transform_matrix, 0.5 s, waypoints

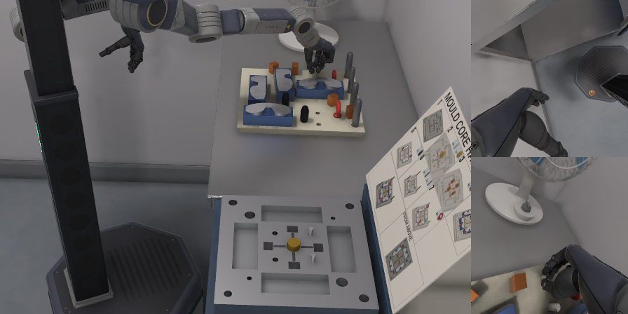R 686 21 44, 0 0 -100, 94 35 0, 5, tips 15 34 124, 24 55 125, 6 54 125, -10 40 65, -21 39 59. L 116 258 63, -67 14 -73, -75 -9 66, 96, tips 15 12 123, 21 -106 124, 4 -106 125, -13 -107 122, -28 -104 102. Base. Camera -244 -1524 1087, 31 72 -62, 92 -39 1
right matrix: -0.350 0.937 0.004 0.686 0.937 0.350 -0.005 0.021 -0.006 0.002 -1.000 0.044; gripper: 0.005; thumb: 0.015 0.034 0.124; index: 0.024 0.055 0.125; middle: 0.006 0.054 0.125; ring: -0.010 0.040 0.065; little: -0.021 0.039 0.059
left matrix: -0.023 -0.745 -0.666 0.116 -0.986 -0.091 0.136 0.258 -0.162 0.661 -0.733 0.063; gripper: 0.096; thumb: 0.015 0.012 0.123; index: 0.021 -0.106 0.124; middle: 0.004 -0.106 0.125; ring: -0.013 -0.107 0.122; little: -0.028 -0.104 0.102
base: 0.000 0.000 0.000

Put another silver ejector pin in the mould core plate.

right matrix: -0.342 0.940 0.001 0.684 0.940 0.342 -0.006 0.018 -0.006 -0.001 -1.000 0.067; gripper: 0.000; thumb: 0.016 0.049 0.119; index: 0.022 0.047 0.122; middle: 0.005 0.047 0.121; ring: -0.010 0.040 0.060; little: -0.021 0.039 0.054
left matrix: -0.023 -0.746 -0.666 0.116 -0.986 -0.092 0.137 0.258 -0.163 0.660 -0.733 0.063
